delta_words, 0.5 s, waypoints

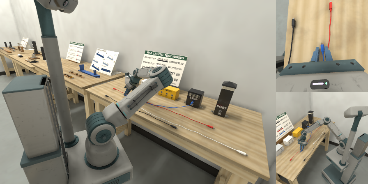R -72 491 1051, -41 87 26, 54 1 84, 18. Base. Camera 519, 2 41 91, 100 -5 0

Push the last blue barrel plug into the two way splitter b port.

R left 2 down 7 away 2 tipaway 0 B500500500
